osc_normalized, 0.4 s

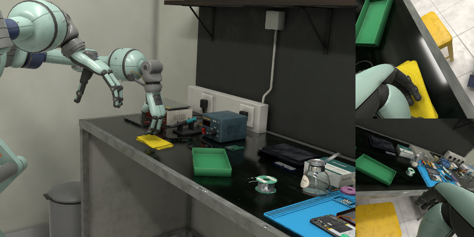R 482 15 227, 0 0 -100, 100 0 0, 96, tips 15 -12 123, 21 106 124, 4 106 125, -13 107 122. L 508 413 53, -41 29 -86, -70 51 51, 28, tips 15 -26 124, 24 -68 125, 6 -69 125, -10 -40 66. Camera 911 -1066 460, -18 95 -23, 98 20 4

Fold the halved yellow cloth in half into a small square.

[0.000, 0.000, 0.000, 0.000, 0.000, 0.000, -1.00, 0.000, 0.000, 0.000, 0.000, 0.000, 0.000, 0.000, 0.000, 0.000, 0.000, 0.000, 0.000, 0.156, -0.050, 0.083, -0.205, -0.249, -0.104, 0.42, 0.000, 0.000, 0.000, 0.000, 0.000, 0.000, 0.000, 0.000, 0.000, 0.000, 0.000, 0.000]
